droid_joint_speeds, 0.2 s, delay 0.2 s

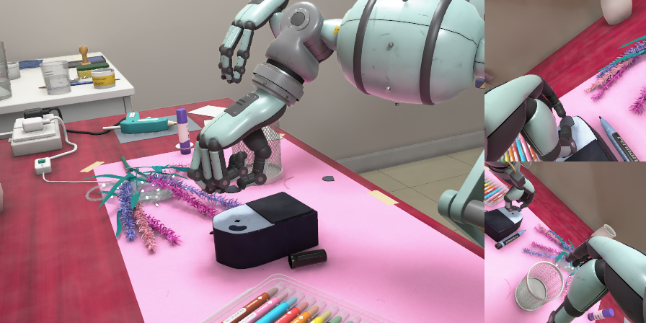R joints 0 116 14 132 88 -57 54, 439 -326 183, 0 0 -100, 100 0 0, 96, tips 15 -12 123, 21 106 124, 4 106 125, -13 107 122. L joints 87 0 -82 68 51 -75 58, 650 -121 80, 4 0 -100, -98 21 -4, 7, tips 17 -30 106, 18 -60 108, 6 -43 70, -10 -42 62. Torso joints 268. Camera 975 410 350, -51 -79 -34, -82 57 -7

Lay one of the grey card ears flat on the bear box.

[0.01, 0.00, 0.00, 0.00, 0.00, 0.00, 0.00, 0.00, 0.000, 0.000, 0.000, 0.000, 0.000, 0.000, 0.000, 0.000, 0.000, 0.000, 0.000, 0.000, -0.09, 0.01, -0.03, 0.02, -0.08, 0.06, 0.04, 0.94, 0.000, 0.000, 0.000, 0.000, 0.000, 0.000, 0.000, 0.000, 0.000, 0.000, 0.000, 0.000, 0.000]
